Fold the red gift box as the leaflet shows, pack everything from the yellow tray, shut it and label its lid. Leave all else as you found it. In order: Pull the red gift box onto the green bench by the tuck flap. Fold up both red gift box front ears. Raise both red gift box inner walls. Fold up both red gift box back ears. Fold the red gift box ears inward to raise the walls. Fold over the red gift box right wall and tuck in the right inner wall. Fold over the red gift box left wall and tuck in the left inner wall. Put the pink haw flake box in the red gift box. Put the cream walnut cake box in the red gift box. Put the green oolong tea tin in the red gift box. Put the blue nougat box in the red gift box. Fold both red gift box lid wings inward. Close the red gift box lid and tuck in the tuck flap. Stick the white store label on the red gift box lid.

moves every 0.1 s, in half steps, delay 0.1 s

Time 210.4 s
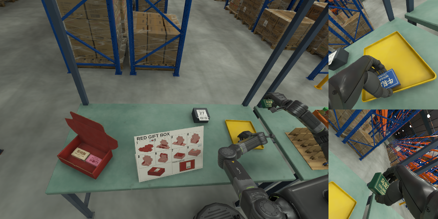C545 R683661446517588545483458589051t516512624i521578626m504578625r488578621l473575609e746667385 L674740423518598500512498401049t515498624i521434626m504433626r487433622l472410609e599688358

Lt500490500i500505498
Lt500483500i499509498m500502499r500502499
Lt501477499i499511497m501504498r500503499l500501500
hold
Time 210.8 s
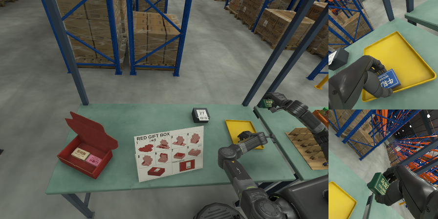C545 R683661445517588545483458589051t516512624i521578626m504578625r488578621l473575609e746667385 L674740423518598500512498401047t515497624i521435625m504434625r487435622l472410609e599688358

Li500509497
Ll500501500
Lt500479499i500509498l500502501
Rt499518498r500497500
hold
Ll501499500
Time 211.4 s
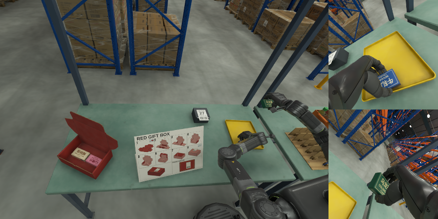C545 R683661445517588545483458589051t516512624i521578626m504578625r488578622l473575609e746667385 L674740423518598500512498401046t515496624i521435626m504435625r487435622l472412610e599688358

hold
L498510498t500489501i500504499m500501500r500501500l500499500
L500502498t501500500i500501500m500501500r500501500l499500500
L500498498t500501500i500499500m500499500r500499500l499499500
L502496496t500501500i500498500m500498500r500498500l500498500
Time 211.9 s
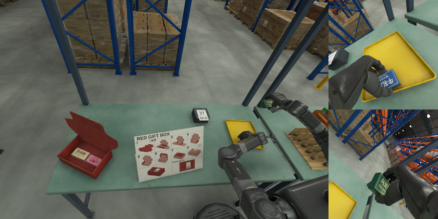C545 R683661446517588545483458589051t515512624i521578626m504578625r487578622l473575609e746667385 L674740423518598500512498401048t515497624i521435626m504434625r487435622l472412610e599688358

L500488496i500499500m500499500r500499500l500499500
L500476496t500501500i500499500m500499500r500499500l500499500
L497466494504508502500t500505500i500494500m500493500r500493500l500494498
L499462490507524505500t500509500i500483500m500483500r501488500l500489495
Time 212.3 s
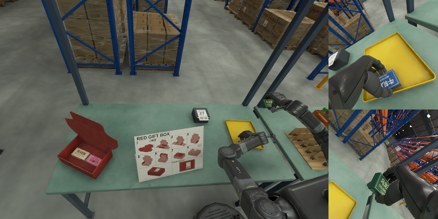C545 R683661446517588545483458589051t515512624i521578626m504578625r487578622l473575609e746666385 L674738423517598501512499401051t515498624i521433626m504432625r487433622l471411609e599687358

L497470490507534507500t500512499i500475499m500478500r501480500l501490496e475476509
L497482494507538507500t500510499i500475499m500478500r500475500l501492496
L499494494507540507500i500480499m500479500r500477500l500493496
L499498494507540509500t500501500r500484499l500495497
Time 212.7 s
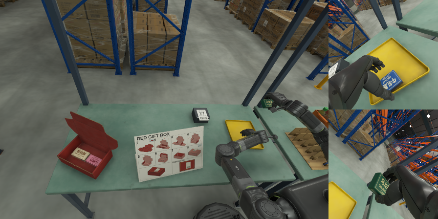C545 R683661446517588545483458589051t515512624i521578626m504578625r487578622l473575609e746666385 L674732422513599503491504400087t515511623i522408626m504410626r488411623l472401605e594683359

L499496494507540509500i499495499r500492499
L499496494507538507500l500499500
L499496494507538507500
L497498494507540507500l500499500
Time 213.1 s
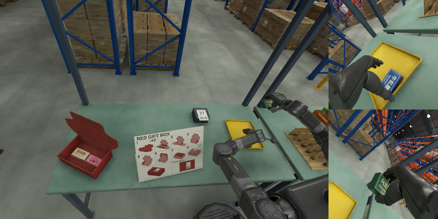C545 R683661446517588545483458589051t515512624i521578626m504578625r487578622l473575609e746666385 L674732421508600504463507407096t515512623i521398625m504396626r487395622l472396602e590682360

L497498494507540507500
L497498494507538507500t500499500e490480505
L499496494507538507500
L499498492507538509500l500501500
